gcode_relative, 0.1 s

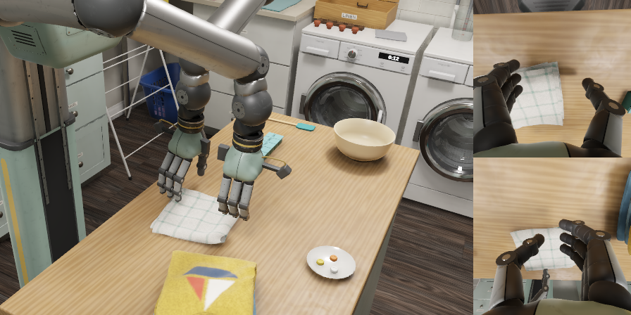R 560 -94 80, -5 0 -100, 10 -99 -1, 24, tips 0 -21 145, 23 19 146, 0 20 147, -23 19 147. L 384 -17 41, -7 2 -100, 12 99 1, 100, tips 0 59 145, 23 -57 147, 0 -58 147, -23 -58 147. Base. Camera 915 -909 708, -36 79 -50, 89 44 6

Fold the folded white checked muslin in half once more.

T1 G91 G1 X0.0 Y0.0 Z0.0 A0.0 B0.0 C0.0 S23.8
T2 G91 G1 X0.9 Y-7.6 Z0.3 A0.0 B0.1 C0.5 S96.9
T2 M100 (thumb) 0.0 -3.9 0.1
T2 M100 (middle) 0.0 1.4 0.1
T2 M100 (ring) 0.0 1.8 0.1
